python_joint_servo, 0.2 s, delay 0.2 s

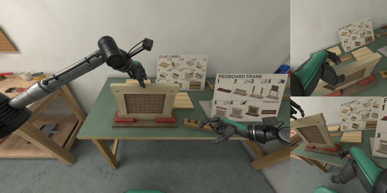R joints -37 47 31 123 -83 58 -169, 336 -275 137, -10 75 -66, 99 5 -9, 67, tips 15 6 124, 24 88 126, 7 88 126, -10 40 66, -21 39 60. L joints 74 37 -62 112 52 -78 75, 507 9 296, 4 -38 -93, -100 0 -4, 42, tips 15 -19 124, 24 -75 125, 7 -76 126, -10 -40 66, -21 -40 59. Torso joints 342. Base. Head 0 39. Camera 103 0 558, 75 0 -66, 0 -100 0
right.servo_j([-0.644, 0.824, 0.545, 2.146, -1.447, 1.013, -2.948])
right.gripper.move(0.067)
right.move_thumb(0.015, 0.006, 0.124)
right.move_index(0.024, 0.088, 0.126)
right.move_middle(0.007, 0.088, 0.126)
right.move_ring(-0.010, 0.040, 0.066)
right.move_little(-0.021, 0.039, 0.060)
left.servo_j([1.300, 0.643, -1.081, 1.952, 0.911, -1.358, 1.305])
left.gripper.move(0.042)
left.move_thumb(0.015, -0.019, 0.124)
left.move_index(0.024, -0.075, 0.125)
left.move_middle(0.007, -0.076, 0.126)
left.move_ring(-0.010, -0.040, 0.066)
left.move_little(-0.021, -0.040, 0.059)
torso.move(0.342)
base.move(0.000, 0.000, 0.000)
head.move(0.002, 0.680)

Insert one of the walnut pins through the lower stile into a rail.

right.move_thumb(0.015, 0.005, 0.124)
right.move_middle(0.007, 0.089, 0.126)
left.servo_j([1.321, 0.637, -1.062, 1.944, 0.937, -1.382, 1.294])
left.move_middle(0.006, -0.076, 0.126)
left.move_ring(-0.010, -0.041, 0.066)
head.move(0.003, 0.680)
